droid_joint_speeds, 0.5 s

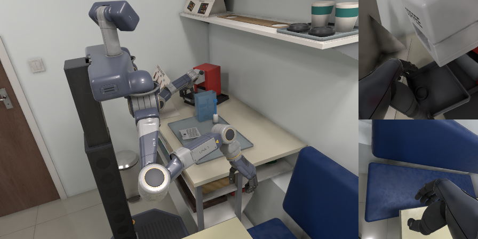R joints 97 62 -97 112 43 -81 50, 364 -403 114, -22 11 -97, 79 -56 -25, 44, tips 15 17 124, 21 76 126, 4 77 125, -12 77 122, -27 79 109. L joints 31 40 -13 62 -29 -87 92, 534 525 86, 23 9 -97, 32 -95 -1, 96, tips 15 16 122, 21 -105 124, 4 -105 125, -13 -105 122, -28 -98 105. Torso joints 628. Base. Camera -51 -1045 827, 26 84 -48, 94 -34 -9

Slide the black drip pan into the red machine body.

[0.00, 0.00, 0.00, 0.00, 0.00, 0.00, 0.00, 0.54, 0.000, 0.000, 0.000, 0.000, 0.000, 0.000, 0.000, 0.000, 0.000, 0.000, 0.000, 0.000, 0.000, 0.000, 0.000, 0.04, 0.09, -0.02, -0.25, 0.01, 0.14, 0.11, 0.05, 0.000, 0.000, 0.000, 0.000, 0.000, 0.000, 0.000, 0.000, 0.000, 0.000, 0.000, 0.000, 0.000, 0.000, 0.000, 0.000, 0.000, 0.000, 0.000]
